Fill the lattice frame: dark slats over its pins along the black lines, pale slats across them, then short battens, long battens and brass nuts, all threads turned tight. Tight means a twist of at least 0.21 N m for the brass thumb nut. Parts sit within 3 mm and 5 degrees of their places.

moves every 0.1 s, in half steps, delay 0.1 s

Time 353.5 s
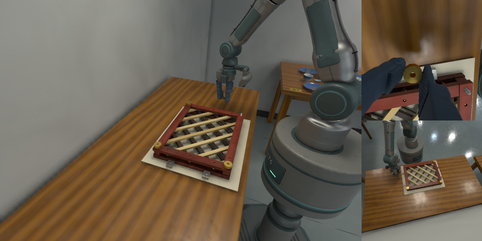C534 R566621477506600494578492438027e602485432

R531496460500420500500
R531498459500420500500
R531496459500420500500
R532498458500420500500
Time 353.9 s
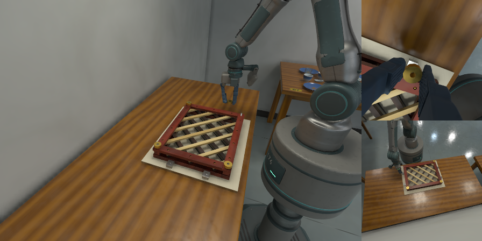C534 R572621469509600499599491489027e605482426

R531498459500420500500
R531498459500420500500
R529498462500424500500
R525500467500436500500
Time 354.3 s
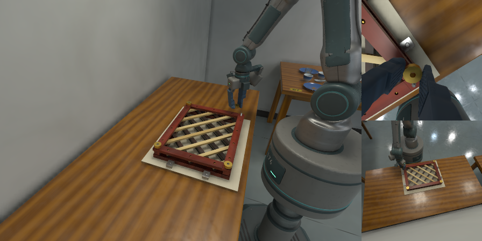C534 R578622461508600504590491543027e609478420

R519502476500452500500
R512502484498472499500
R505498491500488500500
R503498497500496500500
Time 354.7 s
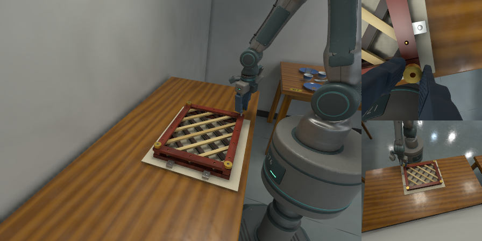C534 R581622457507600506573491567027e611478418

hold
hold
hold
hold
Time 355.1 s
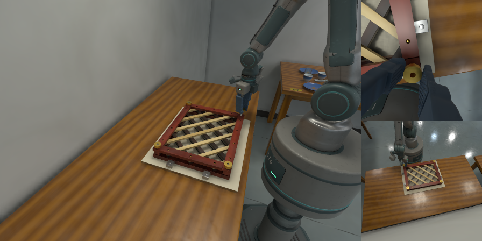C534 R581622457507600506573491568027e611478418

R501502496
R501506496
R501508496
R503506497
R503506497
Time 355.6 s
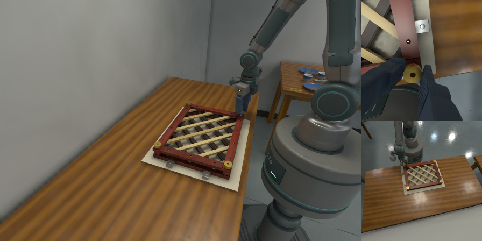C534 R581624457507600506573491568027e610478419

R503506497
R501508499
R501508499
R501506499
